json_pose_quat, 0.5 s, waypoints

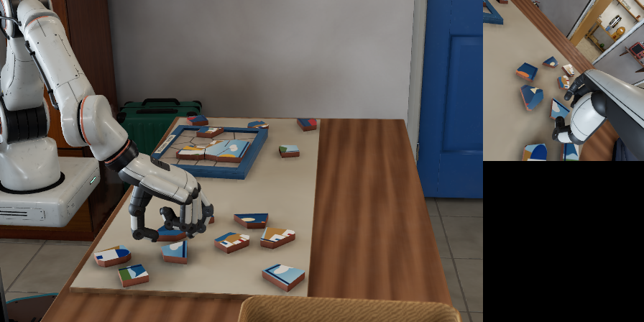R 542 -431 49, 0 0 -100, 96 28 0, 30, tips 23 30 158, 23 102 160, 9 62 106, -14 57 93, -30 56 84. Base. Camera 847 -1635 697, -13 92 -37, 99 12 -3
{"arm": {"position": [0.542, -0.431, 0.049], "rotation": [0.001, -0.601, -0.799, 0.000], "gripper": 0.030, "thumb": [0.023, 0.030, 0.158], "index": [0.023, 0.102, 0.160], "middle": [0.009, 0.062, 0.106], "ring": [-0.014, 0.057, 0.093], "little": [-0.030, 0.056, 0.084]}, "base": [0.000, 0.000, 0.000]}

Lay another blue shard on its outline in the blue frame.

{"arm": {"position": [0.546, -0.435, 0.033], "rotation": [0.002, -0.598, -0.802, 0.000], "gripper": 0.032, "thumb": [0.023, 0.029, 0.158], "index": [0.023, 0.103, 0.160], "ring": [-0.014, 0.057, 0.094], "little": [-0.030, 0.056, 0.085]}}
